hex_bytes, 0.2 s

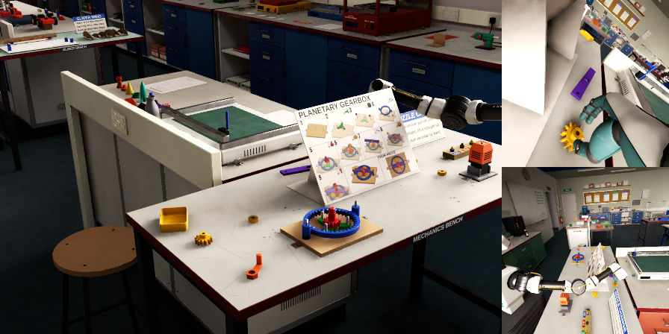R 378 833 2224, -8 99 -10, -89 -11 -44, 35, tips 15 22 124, 23 71 125, 6 72 125, -10 40 66, -21 40 59. Base. Camera 885, -1 38 92, 100 3 0

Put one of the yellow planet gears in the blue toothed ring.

8037E5899800800800A46800800800800800800800800800800800800800800800800800800
